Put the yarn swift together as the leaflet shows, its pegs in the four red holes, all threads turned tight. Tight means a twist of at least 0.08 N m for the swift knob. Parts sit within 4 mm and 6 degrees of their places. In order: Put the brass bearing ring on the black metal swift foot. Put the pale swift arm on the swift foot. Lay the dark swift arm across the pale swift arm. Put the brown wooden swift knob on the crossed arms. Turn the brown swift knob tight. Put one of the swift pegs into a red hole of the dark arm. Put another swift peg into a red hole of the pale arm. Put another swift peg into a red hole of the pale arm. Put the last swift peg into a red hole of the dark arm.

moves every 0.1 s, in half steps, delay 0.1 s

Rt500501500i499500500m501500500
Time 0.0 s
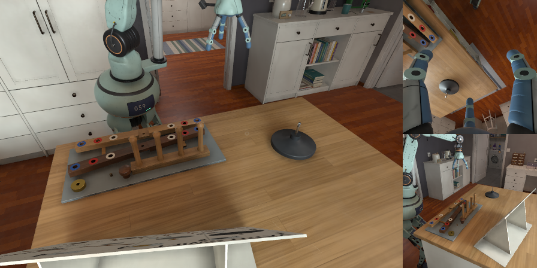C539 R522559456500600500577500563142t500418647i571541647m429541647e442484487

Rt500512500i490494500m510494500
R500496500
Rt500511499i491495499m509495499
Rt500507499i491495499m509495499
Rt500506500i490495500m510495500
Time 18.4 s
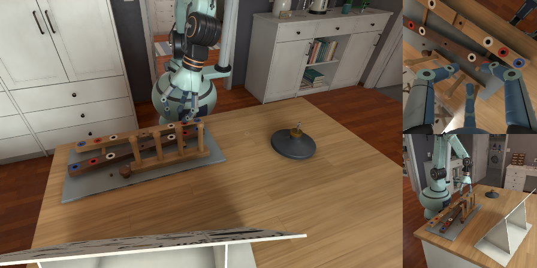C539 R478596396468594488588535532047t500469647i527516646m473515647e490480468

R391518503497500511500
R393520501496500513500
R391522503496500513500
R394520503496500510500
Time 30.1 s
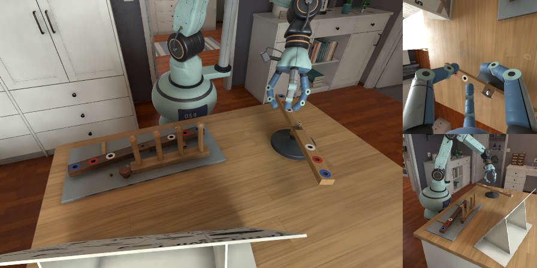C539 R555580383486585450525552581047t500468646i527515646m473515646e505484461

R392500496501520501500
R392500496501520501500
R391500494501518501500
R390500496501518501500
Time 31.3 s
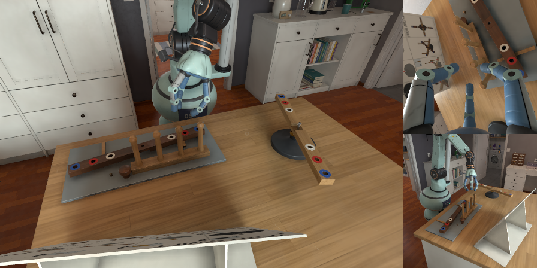C539 R481580379468587463558549565047t500468646i527515646m473515646e489479474

R391498494501518501500
R391500494501520501500
R391508494499520501500
R398524493499522501500
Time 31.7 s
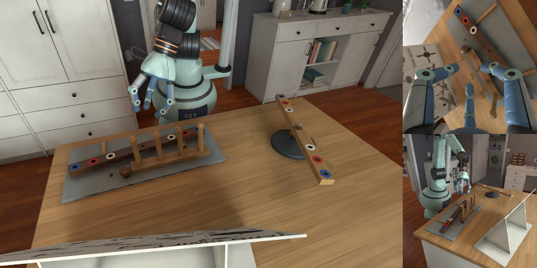C539 R460580379464588468566548558047t500468646i527515646m473515646e489479472

R412548496501524501500
R441578495501522501500
R470594496501520501500
R490584499500516500500
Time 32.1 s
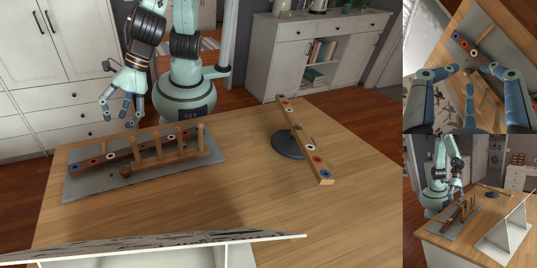C539 R441590378460588474574548547047t500468646i527515646m473515646e485482460

R500560500500510500500
R503530500
R500510500500502500500
hold
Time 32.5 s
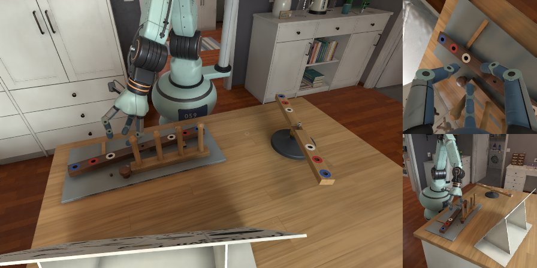C539 R440603378458588478578548540047t500468646i527515646m473515646e483486450

R500500500
R500506500
R500526500
R499544501
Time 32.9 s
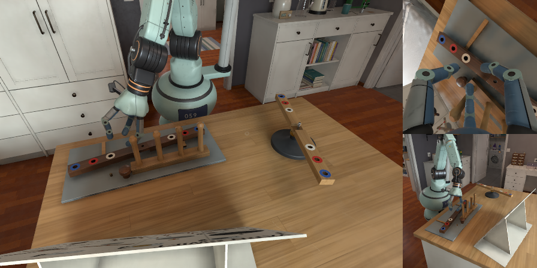C539 R440604378458588478578548540047t500468646i527515646m473515646e483486449

R499550501
R500550500
R500546500
R500536500
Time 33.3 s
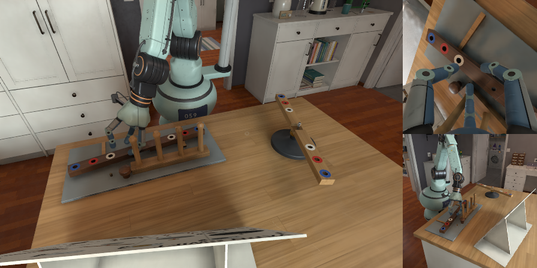C539 R440614378458588478578547540047t500468646i527515646m473515646e482490442

R500520503
hold
hold
Rt500507500i493496500m507497500
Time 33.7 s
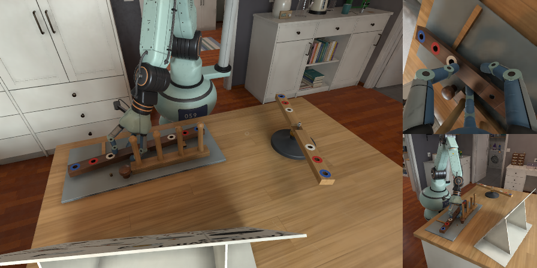C539 R440619378458588478578548540047t500468646i527515646m473515646e481492438

Rt500502499i497498499m503499499
Rt500508498i490494497m510495497
Rt500511495i484491492m516491492
Rt500514495i481490491m519489491
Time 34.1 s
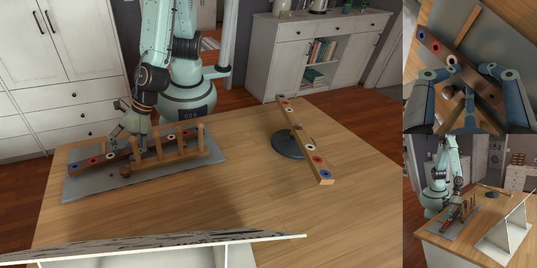C539 R440619378458588478578548540038t500473645i524513646m476514646e481492439

hold
Rt500510497i480491491m520490491
hold
R500500500
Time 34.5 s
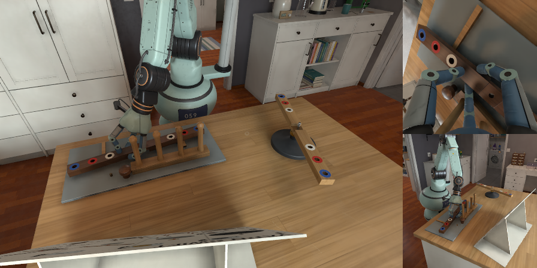C539 R440619378457588478578548540030t500481643i522510645m478510645e481492439

hold
hold
R500472500
R500442500
R500412500
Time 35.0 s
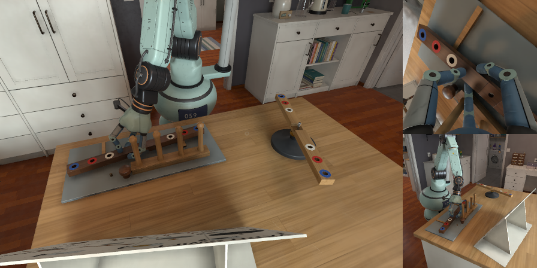C539 R440617378457588478578548540026t500484642i522509645m478509645e482491440

R503396500
R513390498500502500500i480493490m520494490
R528396500501504501500
R559418499501506501500
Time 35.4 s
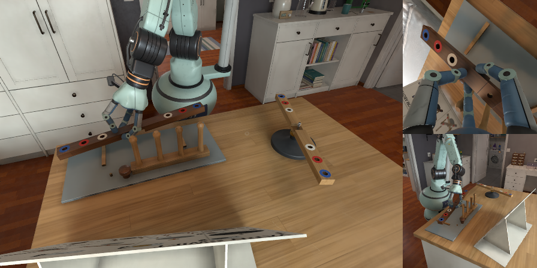C539 R441596378457588478578548539025t500485642i522508645m478508645e485484455

R588444499500510500500
R606468500500512500500
R612486500500512500500t500503499
R615494500500512500500i479494491
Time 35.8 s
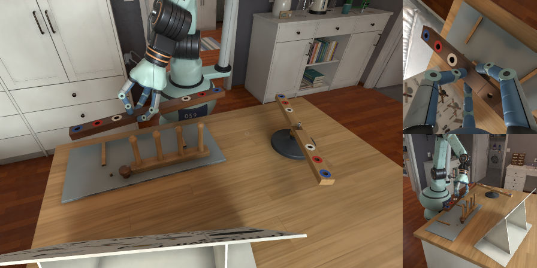C539 R457582378455587481580549534025t500485642i522508645m478508645e489481463

R615496500500512500500i479494490
R615498500500512500500m521495491
R616498498501512499500
R615500500501512499500
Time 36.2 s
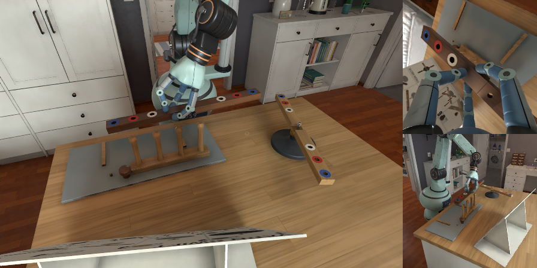C539 R482581379453587484582550527025t500485642i522508645m478508645e493482460

R615500500500512500500i479495490
R616502501500512500500
R615502500500512500500
R616504498500512500500m521495490
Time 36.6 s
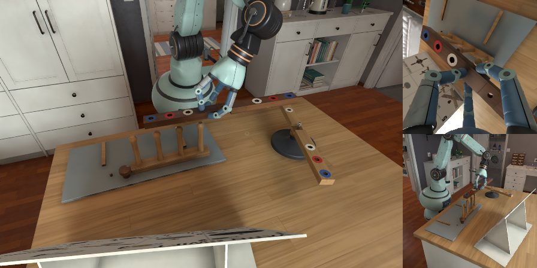C539 R506581379451586489584550520025t500486642i522509645m478508645e501486453

R615508500500512500500
R615514500500512500500
R610520501500512500500t500502499
R612528500499512499500
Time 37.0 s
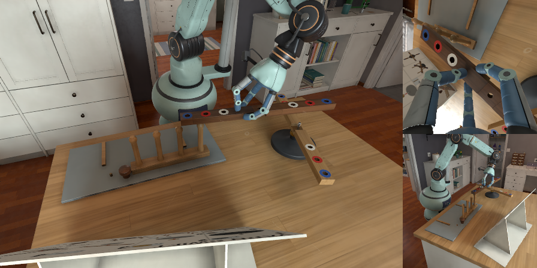C539 R531582379449586493585551512025t500486642i522509645m478508645e513493446

R607532499499512499500i478495490
R606534500500512500500
R605534501500510500500m522495490
R586530500500508500500
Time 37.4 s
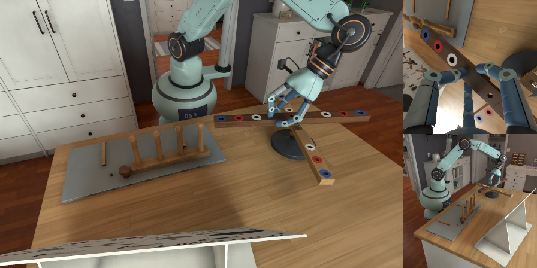C539 R554589380449586498586551504025t500486641i522509645m478508645e528506438

R564522501499508499500
R534512500
hold
hold
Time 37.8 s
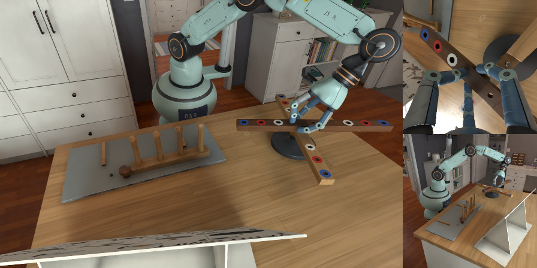C539 R569594380448586500586552500025t500486641i522509645m478508645e538517435

hold
R497500514500498500500
R492504531497496500500
R489510548
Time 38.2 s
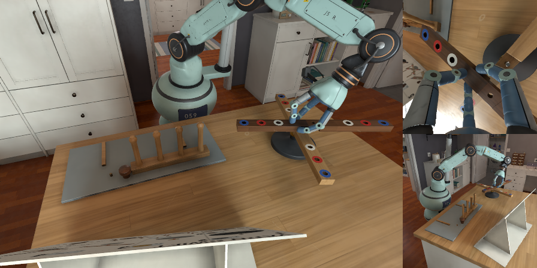C539 R569594381448586500586552500025t500486641i522509645m478508645e538516436

R489516554m522496490
R494522547500500500500
R498524534t500501500
R500520520
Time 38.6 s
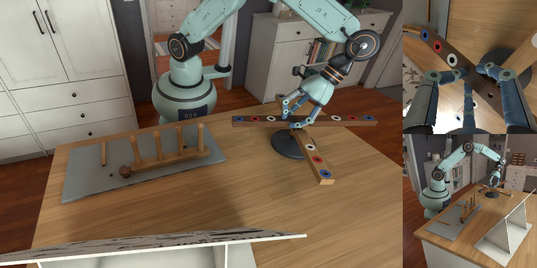C539 R566597391448585498586552500025t500486641i522509645m478509645e535510441

R500514506i477495489
R499512501
R500510500m523496489
R500506500
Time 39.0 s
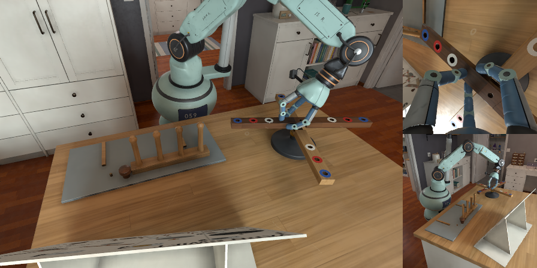C539 R566601394448585498585552500025t500486641i522509645m478509645e536510441

hold
hold
hold
R500504500i477496489
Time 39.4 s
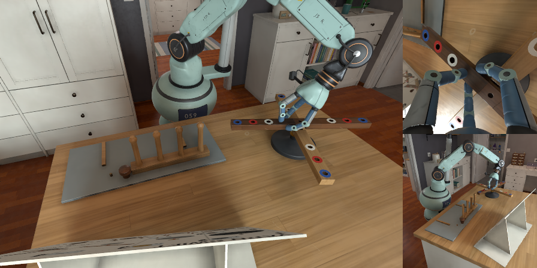C539 R566602394448585498585552500025t500486641i522509645m478509645e536510441

R500510500
R500512500
R499510499
R497506500
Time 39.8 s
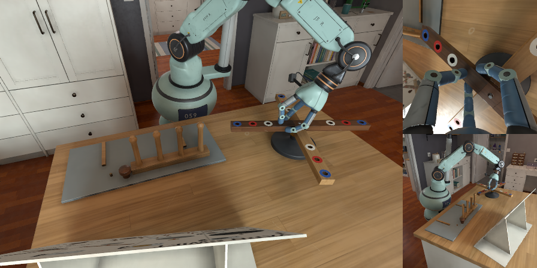C539 R566604394448585498585552500025t500486641i522509645m478509645e537511441

hold
R497502500
R497504500
Rt500499500
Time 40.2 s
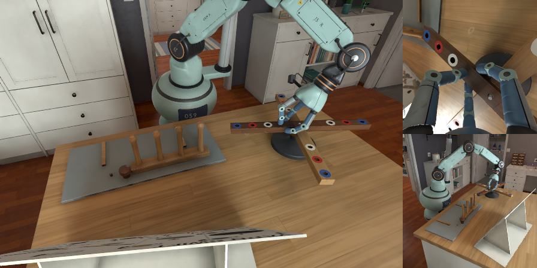C539 R566605394448586498586552500025t500486641i522509645m478509645e537511440

hold
hold
R500500500
R500498500t500500501
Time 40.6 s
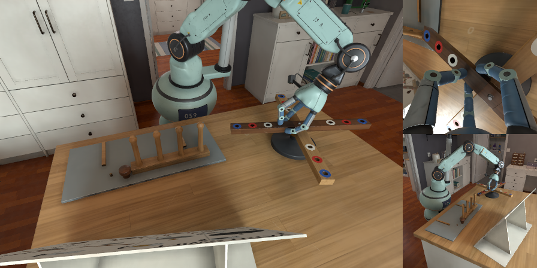C539 R566605394448586498586552500025t500486641i522509645m478509645e537511440

R500498497
R500500494
R499500496
R497500497i477497490
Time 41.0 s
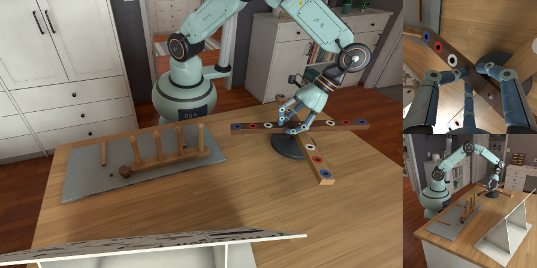C539 R566605393448585498585552500025t500486642i522509645m478510645e537512440

R497500503
R497500506
R499500507i476496489
R500500508
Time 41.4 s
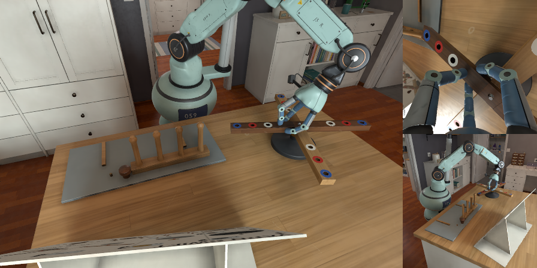C539 R566605394448586498586552500025t500486642i522510645m478510645e537511440

R502500507
R503500503i477494489
R503500497
R501500493
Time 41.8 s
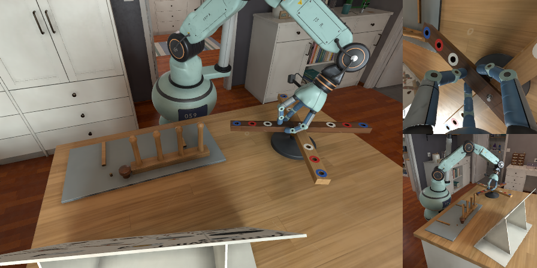C539 R566605394448585498585552500026t500486642i521511645m477509645e537511441

R499500496m525496488
R499502499
hold
R500500500
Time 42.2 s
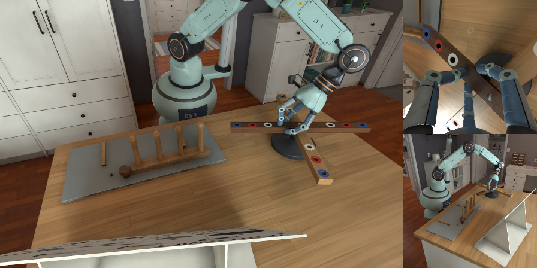C539 R566606394448585498585552500026t500486642i522510645m478509645e537512440

Ri477494489
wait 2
R500502500
R500508500500500500500i483494492m517494492
R500508500i494498498m507499498
R500506500t500499500i501501500m499501500
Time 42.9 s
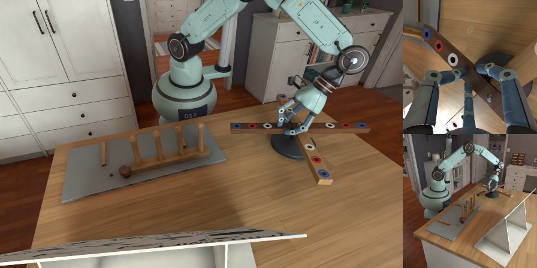C539 R566607394448585498585552500026t500485642i522510645m477509645e537512440

Rt500497500i502502500m497502500
Rt500494501i504503500m496503500
R500502500t500489503i505505501m495506501
Rt500489503i506507501m495508501
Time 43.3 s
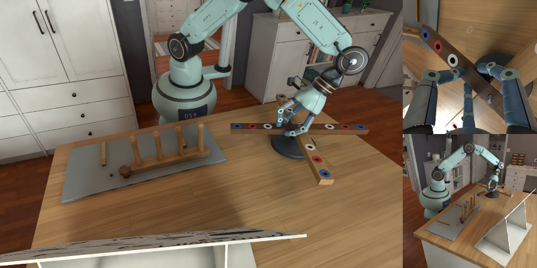C539 R566607394448585498585552500033t500481643i525511645m475510645e537512440

Rt500490503i505507501m495508501
R503494500i505507501m495509501
R503470500501496499500i504507501m496509501
R503442500501492496500t500498501m497508501
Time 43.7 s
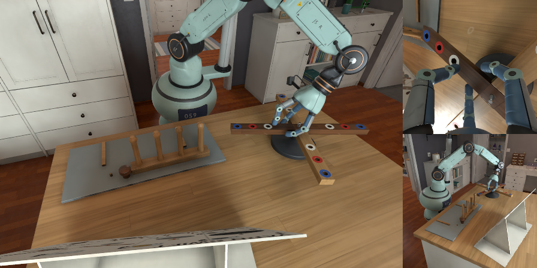C539 R566606394448586498586552501049t500470646i530517646m471516646e537512440

R500414500500490492500i498500500m501501500
R490406499500488492500i497497500m503496500
R469418492501486490500i496496500
R446442484501486490500
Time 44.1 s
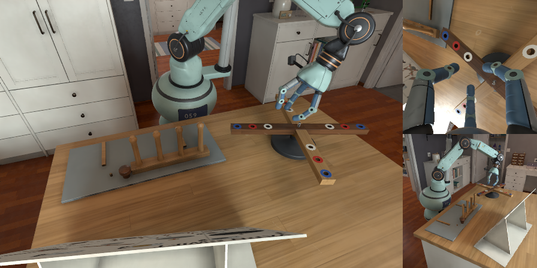C539 R565588393454589494588546508051t500469647i529518647m471518647e530503445

R422468477501486490500
R405490474503486491500m501499500
R396498472503486491500
R395498470503488491500
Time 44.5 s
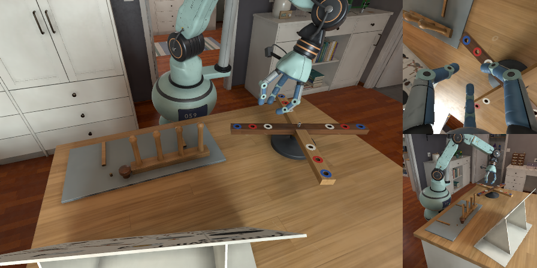C539 R544583387463592491590538520047t500468647i527516647m473516647e512491451

R395498470503488491500
R395500470503486491500
R395500470503486491500
R392498470503486491500
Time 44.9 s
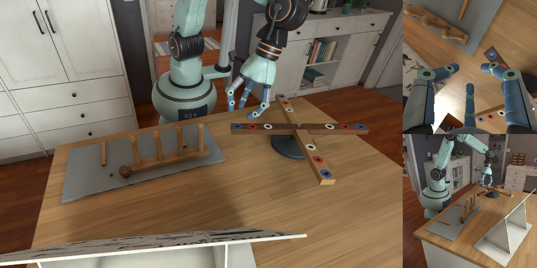C539 R525583382470595490590532529047t500468647i527516647m473516647e503487454

R396498472503488491500
R396500472503488491500
R396500469503486491500
R394498469503486491500
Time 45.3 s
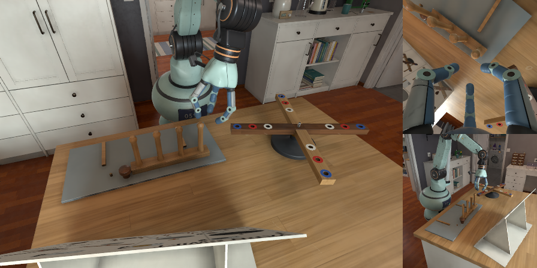C539 R502583375478597490589524538047t500468647i527516647m473516647e495484456

R395500470504486493500
R395500470504486493500
R396500469504488493500
R395500470504488493500
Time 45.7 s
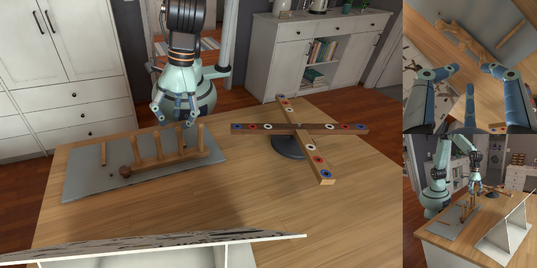C539 R479582368486599491586517548047t500468647i527516647m473516647e490485453

R395500470504486493500
R396504472506486494500
R398516470506484494500
R409536473506484491500
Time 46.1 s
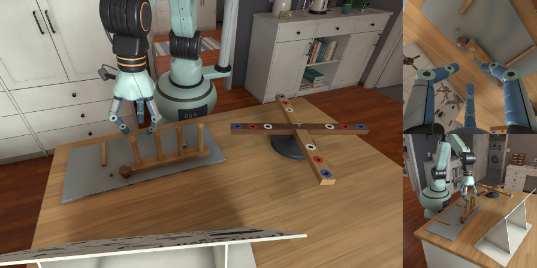C539 R457583362492600495581510557047t500468647i527516647m473516647e482489445

R432564481506484491500
R459582488507484493500
R483578495506488494500
R496558499503494497500
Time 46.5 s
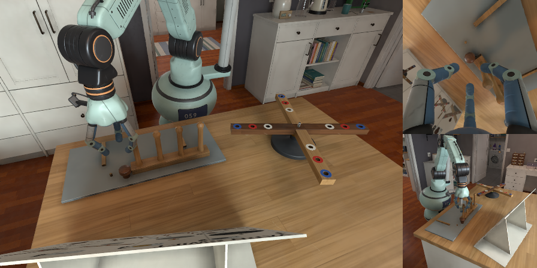C539 R444597358499600500574501567047t500468647i527516647m473516647e473497433

R500530503
R501508501500498500500
hold
hold
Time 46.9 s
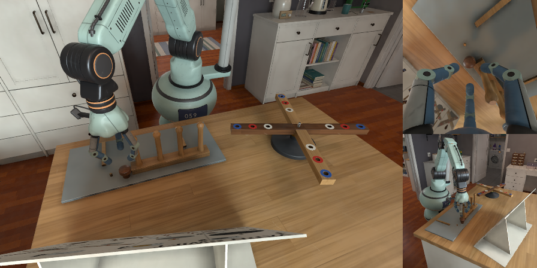C539 R444603358500600500573499569047t500468647i527516647m473516647e472500429

R500518500
R500538500499502501500
R500548500
R500550500t500506500i495497500m504498500
